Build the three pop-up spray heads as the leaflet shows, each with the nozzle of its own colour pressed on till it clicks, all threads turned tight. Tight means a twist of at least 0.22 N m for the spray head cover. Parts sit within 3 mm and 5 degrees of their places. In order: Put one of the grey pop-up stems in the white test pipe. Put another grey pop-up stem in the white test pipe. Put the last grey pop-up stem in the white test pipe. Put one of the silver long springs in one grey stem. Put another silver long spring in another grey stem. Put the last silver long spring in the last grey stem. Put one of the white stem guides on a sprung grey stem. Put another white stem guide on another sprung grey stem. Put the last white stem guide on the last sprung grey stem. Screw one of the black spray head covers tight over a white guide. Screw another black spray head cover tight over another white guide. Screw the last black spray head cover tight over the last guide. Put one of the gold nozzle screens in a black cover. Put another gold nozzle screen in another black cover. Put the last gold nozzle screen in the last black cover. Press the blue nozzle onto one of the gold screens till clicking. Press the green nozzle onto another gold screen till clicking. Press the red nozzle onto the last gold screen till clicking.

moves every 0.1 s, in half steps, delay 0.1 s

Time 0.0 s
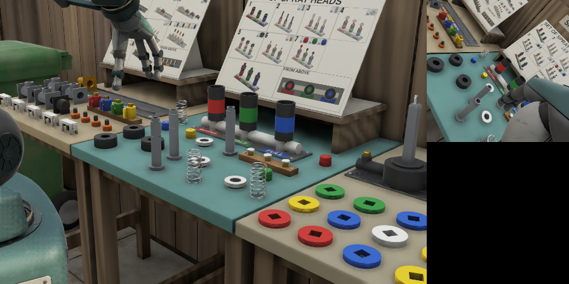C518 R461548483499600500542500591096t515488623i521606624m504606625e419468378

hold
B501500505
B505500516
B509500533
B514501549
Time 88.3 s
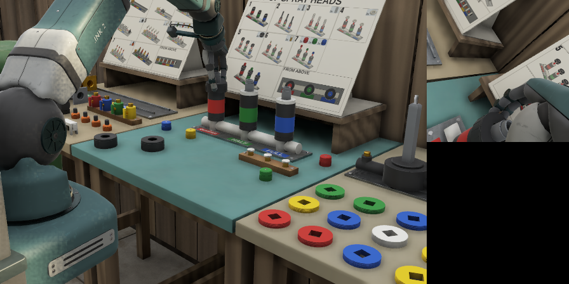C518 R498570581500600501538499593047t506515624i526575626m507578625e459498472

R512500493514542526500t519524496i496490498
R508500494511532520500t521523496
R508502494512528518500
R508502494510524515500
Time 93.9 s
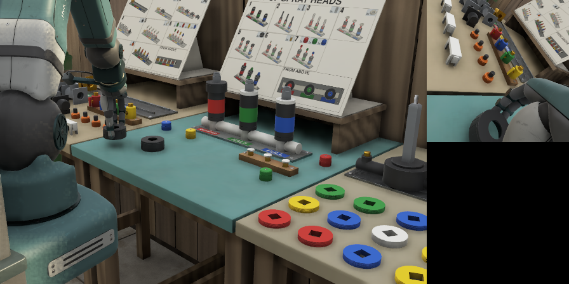C518 R439591549500600500506500600048t515515624i524578625m507578625e436479456

R598444513500520500500
R600444512500520500500
R602446512500518500500
R602446514501518498500
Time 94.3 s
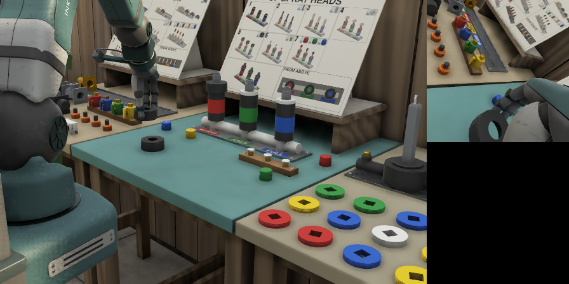C518 R459580552500600500520500598048t515515624i524578626m507578626e442477452

R602448514500518500500
R604448513500518500500
R606450513500518500500
R604452513501516498500
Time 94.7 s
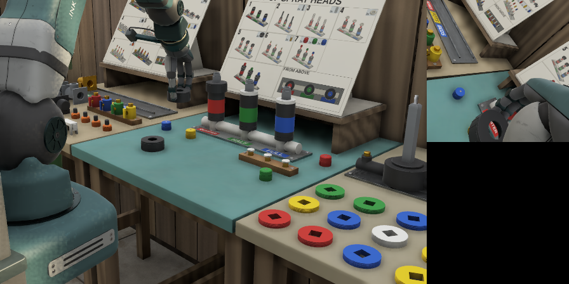C518 R479569554500600500533500595048t515515624i524578626m507578626e447477451

R604454513501516498500
R606454513501516498500
R606458513500516500500
R606464513500514500500t502521496m499490497
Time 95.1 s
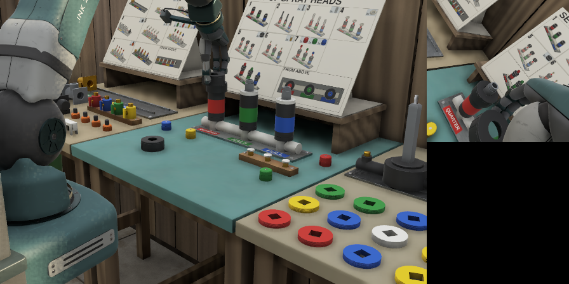C518 R500559557500600500543500590048t515515624i524578626m507578626e454480453

R600474512500514500500
R577492508501510498500
R550508505501506498500
R524510502
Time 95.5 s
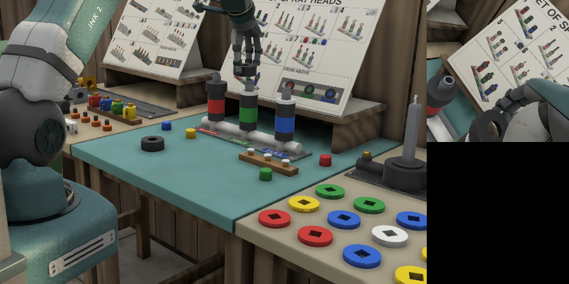C518 R517556559500600500551500586048t515515624i524578626m506578625e462486457

hold
hold
R501500498
R501502498
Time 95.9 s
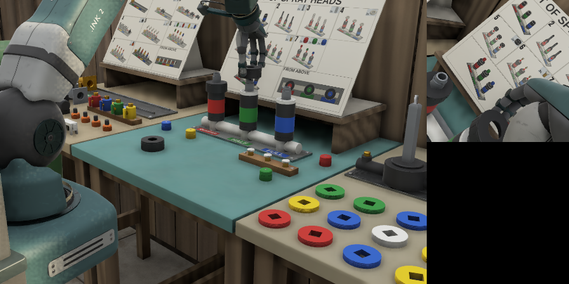C518 R519557560500600500551500586048t515515624i524578626m506578625e463487458

R501508498
R498518499
R500534500
R500546500
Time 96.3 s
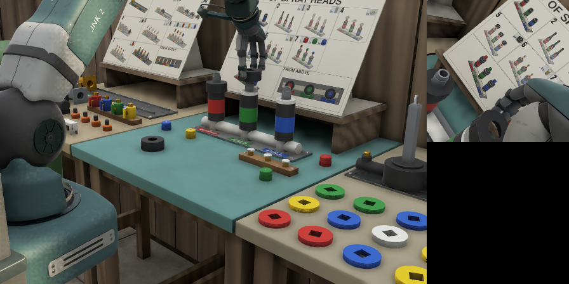C518 R519559559500600500551500586048t515515624i524578626m506578625e463487459

R500548500
R500540500502502501500
R500524500503506503500
R502508499504510507500
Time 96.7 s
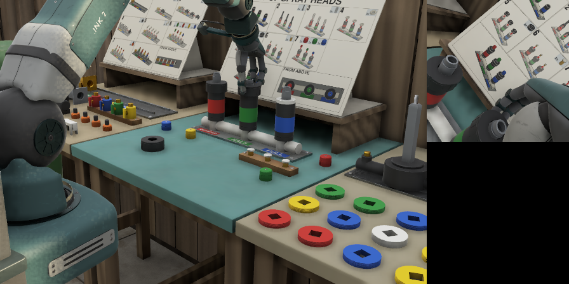C518 R519568559500600501552500585048t515515624i524578626m506577625e464489460

R503502497507518512500
R503502497510526515500
R503502495512528516500
R503502495514528516500
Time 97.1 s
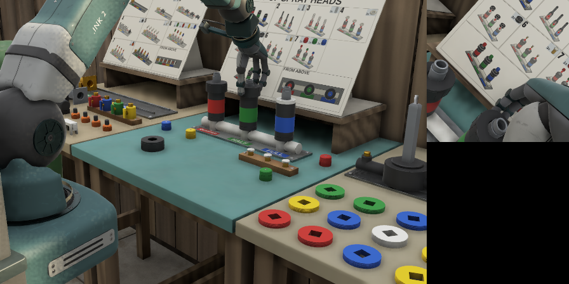C518 R519568559492599507564500577048t515515624i524578626m506578625e464489460

R503502495514528516500
R503502495514528516500
R503502497510518511500t500520496m501490498
R501502498
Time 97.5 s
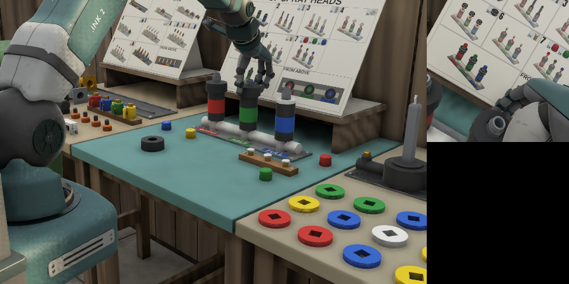C518 R520568559484597519577500564048t516515624i524578626m506577625e464487458

hold
hold
R501500496500492492500t499511499i499495499m500495499
R503500490501484482500t499500500i499500500m499500500
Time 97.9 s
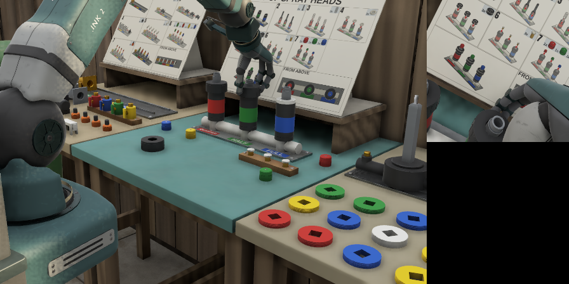C518 R520568559484597520578500563048t516515624i524578626m507577625e464487458

R507502481502480476500t499498500i500502500m500502500
R509504473505480472500t499496500i500503500m500504500
R509506465504480470500t499492500i500506500m500508500
R507506458501480471500i499505500
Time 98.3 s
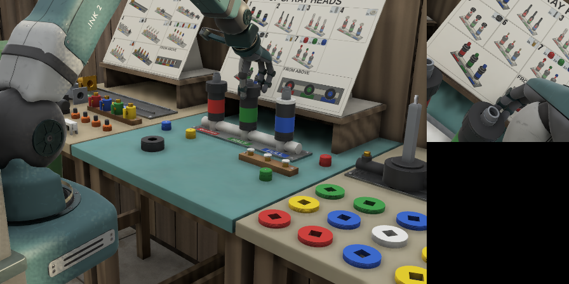C518 R522569555498598521567486573055t516512624i524584626m507580625e463484455

R503506455501484473500t499496500
R494506453500486475500m500502501
R472504457500490485500
R451502464500492494500i500497499
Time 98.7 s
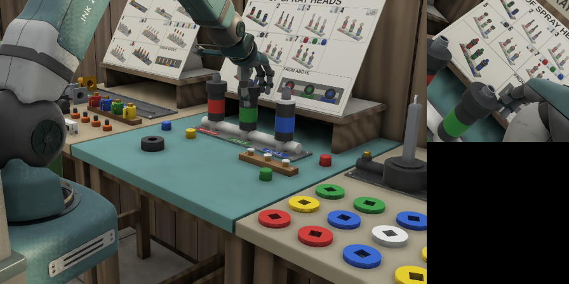C518 R522571546514597521555474579066t515507624i523590626m507586625e461480449

R442500485500492500500i501496499
R436502508500490500500i502497499
R441502528500488500500i503500500
R449502538498488499500i503502500
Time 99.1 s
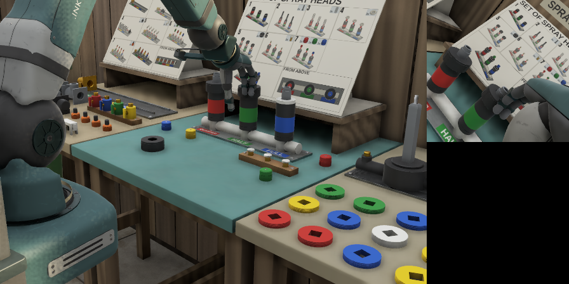C518 R511570543514596523550473582062t515507624i522584625m505583625e456476445

R464504557498490501500i501501501m501505500
R486506569498492501500m501509501
R518506567498498501500m500512501
R542506554499502502500m499514501
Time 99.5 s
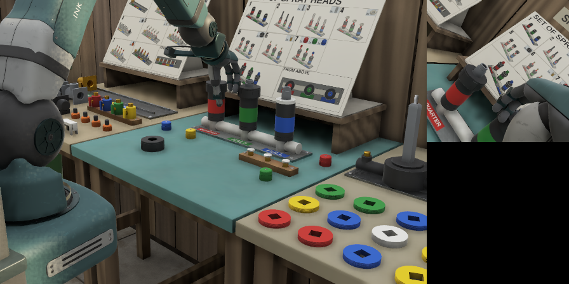C518 R506570553513596523544473585061t515507624i524586625m508579624e455478449

R556504529499508502500m498511501
R564502502499510502500
R558500484499510502500m497500500
R550500474502510501500m498498500
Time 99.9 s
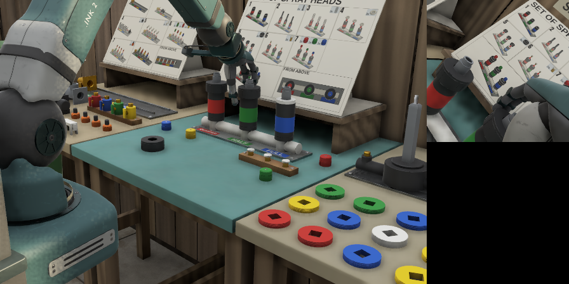C518 R516571558513597522549474584068t515507624i524587626m507593626e460483455

R538500458502510501500m500495500
R525500445500510500500m501495500
R498498437i499494500m501495500
R472500443i500493500
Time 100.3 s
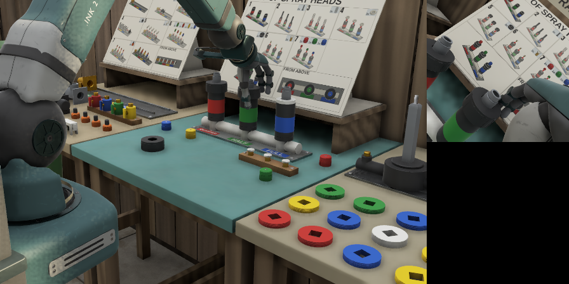C518 R523572549514597522554474580067t515507624i524591625m506588625e462482452

R450500462500496500500i500493500
R438500486500492500500i501495500
R435502510500488500500i502498500
R443502526498488499500i502501500
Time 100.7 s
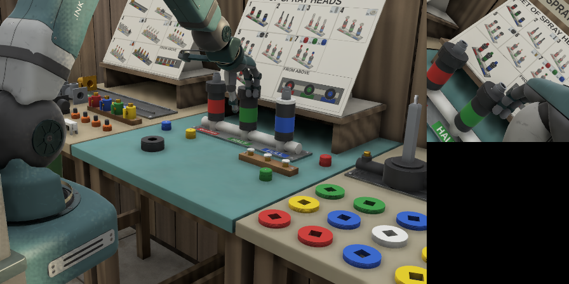C518 R514571542514596522552474581062t515507624i522582625m507586626e457477445

R456502542498488499500i501503500
R466504557498490501500i500503500m501505500
R491506566i500503500m501510501
R520508567m500514502
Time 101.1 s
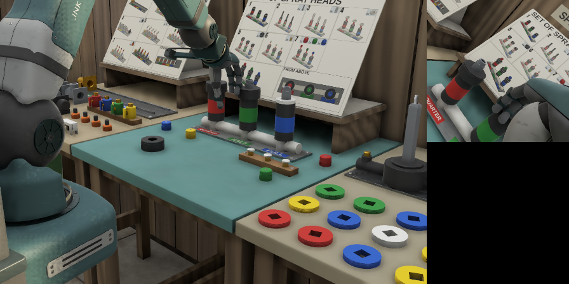C518 R505571550513596523546474585059t515507624i524585625m507577624e455477448

R545508551499504502500m499515502
R556504529m498512501
R541500509500506500500m497505500
Rm498501500
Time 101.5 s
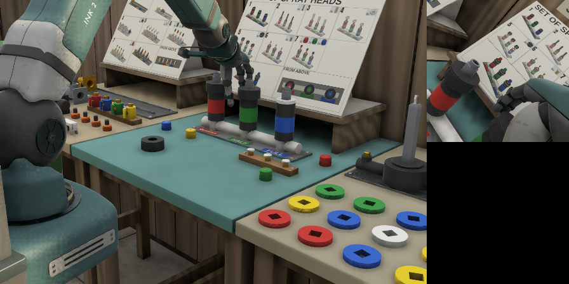C518 R514572559513597522547474585067t515507624i524586625m507593626e459483455

Rm499496500
R500500500m500494500
Rm501494500
R498500501500500500500
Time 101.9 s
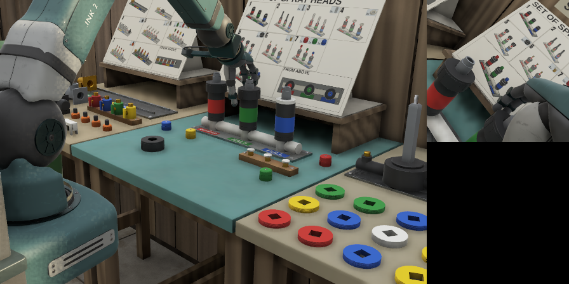C518 R515572559513597522548474584066t515507624i524586625m506589626e460484455

R510500494500502500500m501496499
R529500485500506500500m500496499
R542502474500508500500m500495499
R543502462500510500500
R530500448500510500500
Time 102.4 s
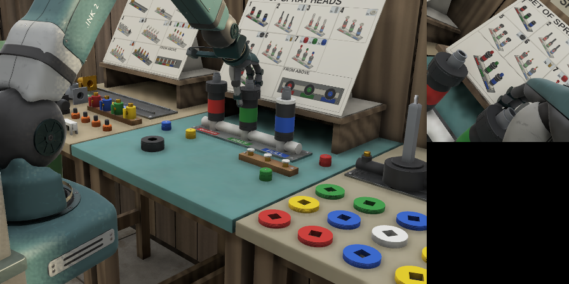C518 R519572557514597522550474583066t515507624i524588625m507587625e461484455

R510500437i499495500m500501500
R483500440i499493501
R457500451500498500500i500492501
R443500475500494500500i501493501
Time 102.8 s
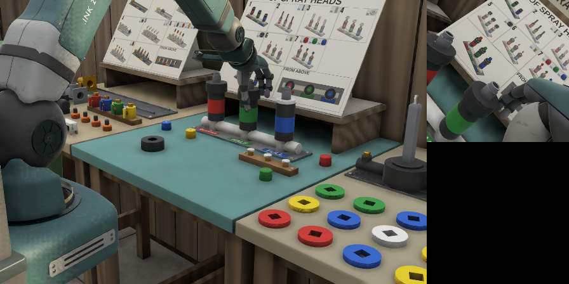C518 R522572546515597521554474580065t515507624i522590625m507585625e460480449

R438502500500490500500i502496500
R438502523498488499500i503499500
R439500534498486499500i502501500
R450504541495484497500i501503500m501504501
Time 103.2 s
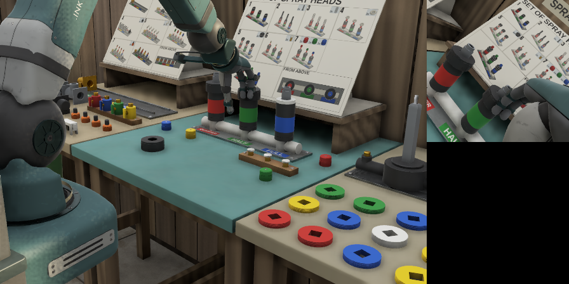C518 R511572544514596523550473582060t515507624i523582626m505583624e456477446

R471506548490480489500i500504500m501507502
R492504547488478484500m501507502
R503500544485476479500m501507501
R508498541483474477500m500506500
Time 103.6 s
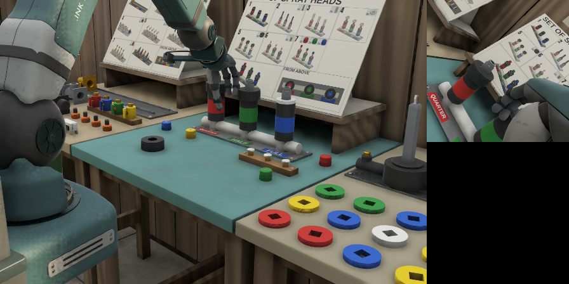C518 R505573552517597519537475589063t515507624i524586626m507584626e455479450

R515496537483474477500m500502500
R521496528483476477500m499498500
R525496521484476475500
R527496515484476475500m500497499
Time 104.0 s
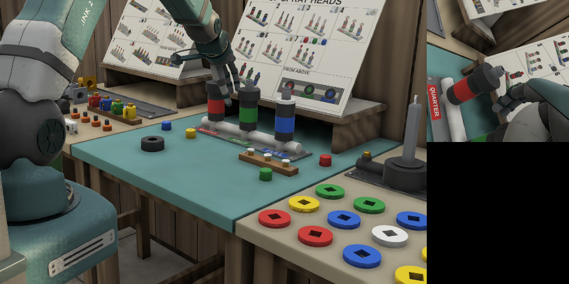C518 R509572559530595512517483597065t515507624i524586626m507589626e457482455

R526494511484476475500
R525496507483478477500
R524496502487480480500
R521498497490484485500
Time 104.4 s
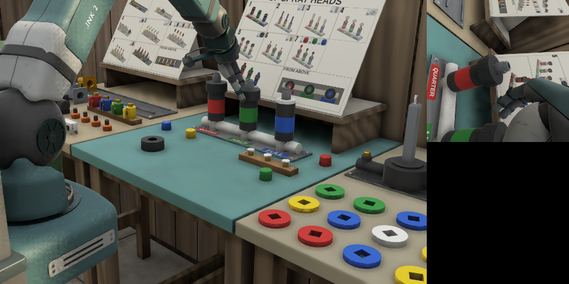C518 R515571561544589507498493600064t515507624i524586626m507586625e459485458

R517498492492490490500
R511500490495496495500
R505500495499498498500
R502500499
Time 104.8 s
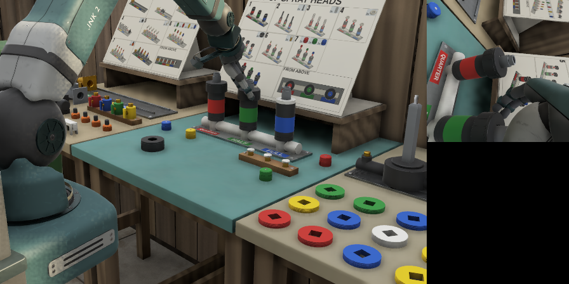C518 R518571560551586505490500599064t515507624i524586626m507586625e460486458

hold
hold
Rt500505500i500496500m500495500
hold
Rt500505500i500496500
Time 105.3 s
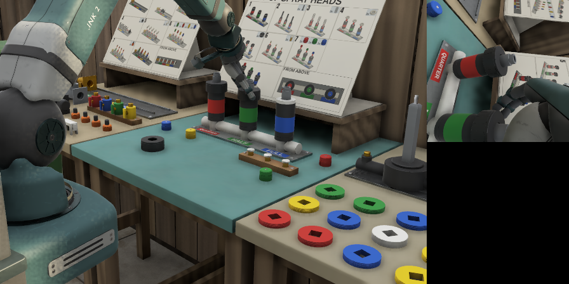C518 R519571560551586505489500599063t515508624i524586626m507585625e460486458

Rt500504500i500495500m500495500
Rt500504500i500495500m500495500
Rt500504500i500495500m500495500
Ri499498500m500499500
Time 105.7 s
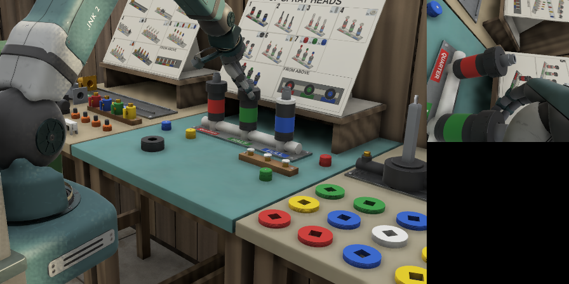C518 R519571560551586505489500599052t515513624i524580626m507579625e460486458

Rt500512499i499495499m499495499
Rt501521497i499491499m499492498
Rt501523496i499489498m499490497
R502498501501512513500t502523495i499488498m500488497
R507496504500532533500i499487498
R510496503500546546500
R510496503504552547500t502523496
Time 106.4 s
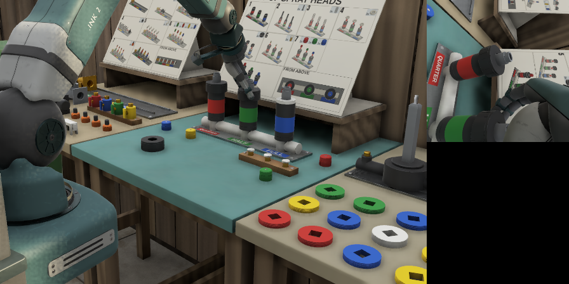C518 R519571560542591501499500600048t515515624i524578625m506578625e461487459

R510496501509554544500
R511498499512554540500
R511498497515554537500t507524495i498490498
R510498494518554536500
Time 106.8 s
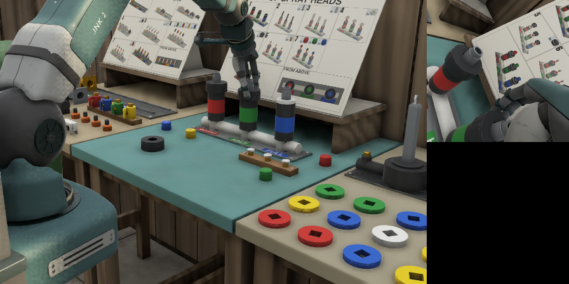C518 R519571560512599496536499593048t510514624i525577625m507577624e464490461

R508498494520554532500t512524496
R508498492523554531500t515523496
R508500492527554530500t518523497
R507502489534554530500t520523496m498488497
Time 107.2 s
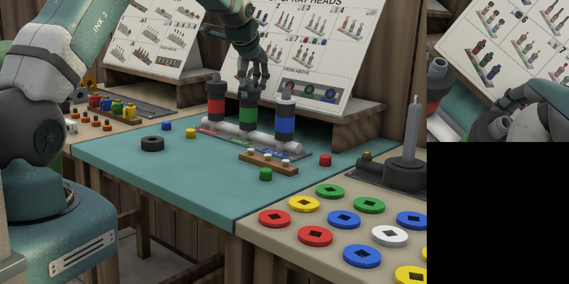C518 R519570560490599510567500574046t504516623i525576625m507578625e465489460

R505502489535550526500t523523496i497490498
R505504489530540520500
R507504489526532517500
R507506489527530515500i496487498m498484497
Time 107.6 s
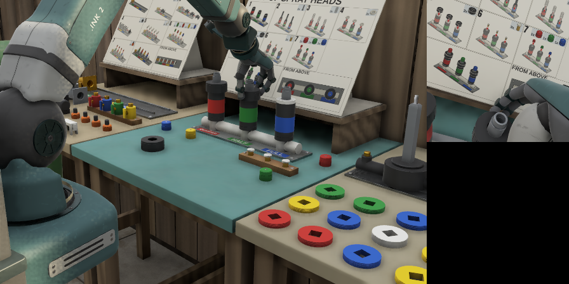C518 R519570559480591536587500549046t500518622i525578625m507580625e463486456

R509506490524524512500
R511504488515516506500t518521496m498483496
hold
R511504488
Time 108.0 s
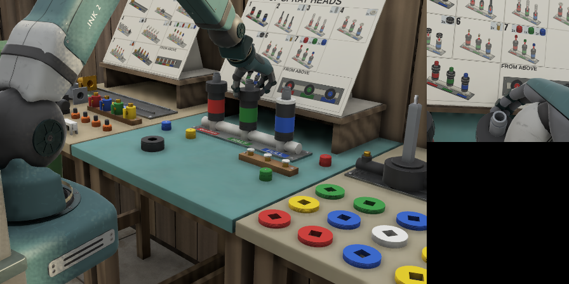C518 R518570560480583551593499537047t515517624i524577626m507581625e462484455

Rt505519497i498490498
Rt502510499i499495499m499492499
R507504487t499500500i500499500m500501500
R508504486t500498500i500502500m500503500
R507504487t500497500i499504500m500504500
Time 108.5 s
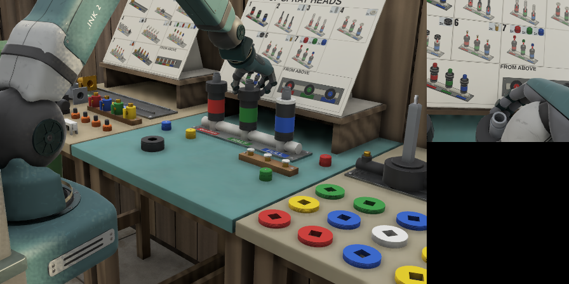C518 R519570560481583552593499536047t521517624i524577626m506580625e463484455

R504490493t497490500i499511500m500510500
R503466497t494484499i499517499m500512500
R495440497496496499500t492484499i500513499m500508500
R479424494493490496500t495493499i501505499m500503500
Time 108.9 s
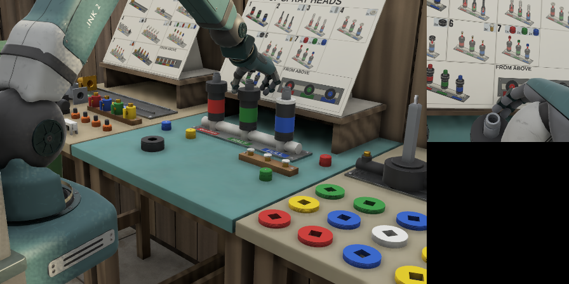C518 R520568559481583552594500535067t520507624i523588626m506589625e462483453

R449434491488480489500t498500500
R418466483482468483500
R400500478476458479500
R394520478477454477500
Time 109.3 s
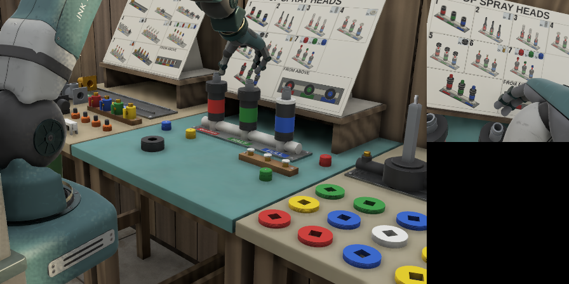C518 R511556556480588543588497547078t515500624i524593625m506593625e456478447

R394532478477454477500
R395538476478454480500
R398546477480454480500
R400552480482454481500
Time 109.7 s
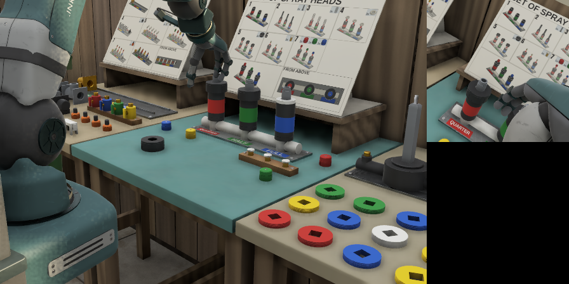C518 R490562551484596522567494574077t515501624i524593625m506593625e449474444

R404560481482454481500
R409568482484456481500
R420578483488462484500
R431586486491468487500
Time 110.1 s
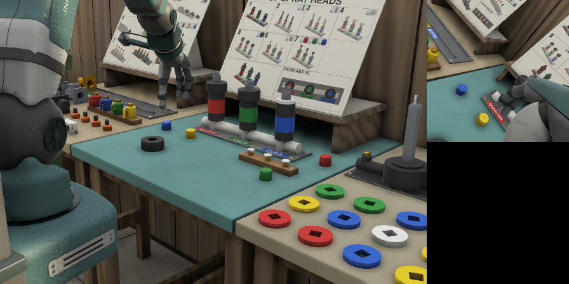C518 R471574546494600506539497592077t515501624i524593625m506593625e445474445

R451578491494478492500
R472562495497488497500
R488540497498496499500
R496518499
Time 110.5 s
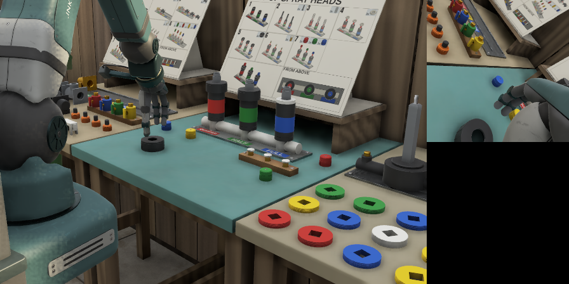C518 R461590544500600500523500597077t515501624i524593625m506593625e444477452

hold
hold
hold
R500512500t500507500i500493500m500495500
R498524499
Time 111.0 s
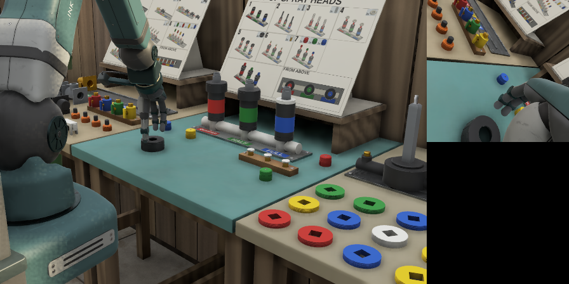C518 R461592543500600500523500597077t515501624i524593625m506593625e444478453

R498530499500498500500i500493500m500495500
R500526500t500506500i500493500m500495500
R500516500t500505500i500494500m500495500
Rt500505500i500494500m500495500
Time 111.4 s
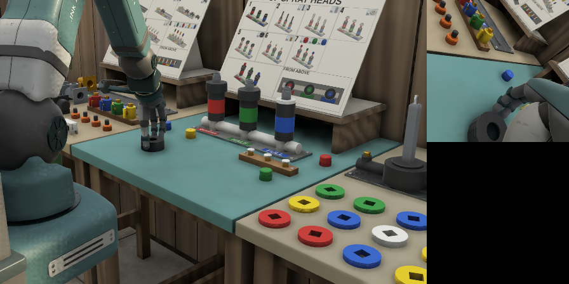C518 R461597543500600500522500598063t515508624i524585625m506587625e445480456

Rt500505500i500495500m500495500
R500500500500500500500t500505500i500495500m500495500
Ri500495500m500495500
Rt500499500i500501500m500495500
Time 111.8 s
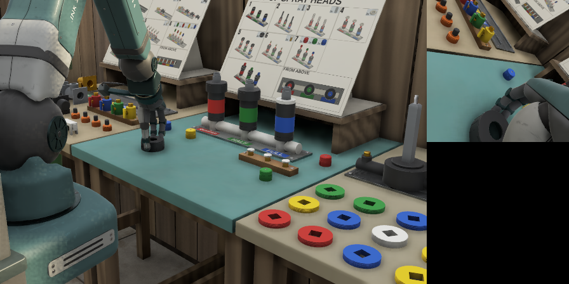C518 R461598543500600500522500598052t515513624i524579625m506581625e445480457

Rt500501500i499500500m501500500
R502496501t500509500i499497500m500498500
R515484500500504500500t501518498i499492499m500495498
R532466498500506500500t501522497i499490499m499491498
R559450497500512500500t501519497
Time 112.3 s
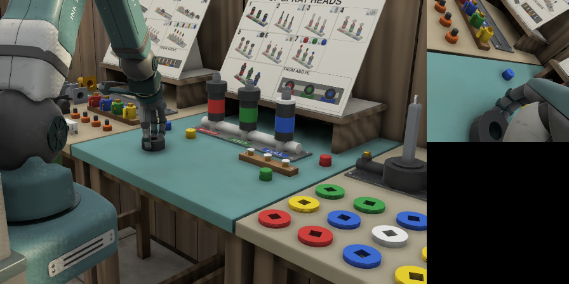C518 R462597544500600500523500597049t515514624i524578625m506579625e445480456

R582440497500516500500t501520497i499488499m500489498
R594438496500518500500
R599438495500520500500m500490498
R600438495500520500500
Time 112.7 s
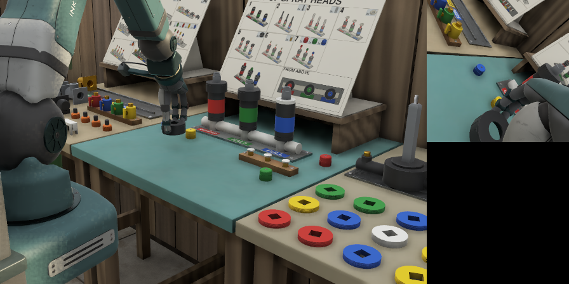C518 R476586543500600500533500595048t515515624i524577626m506578625e448477450

R603438494500518500500
R605440494501518498500
R605442494501518498500
R605444494500518500500
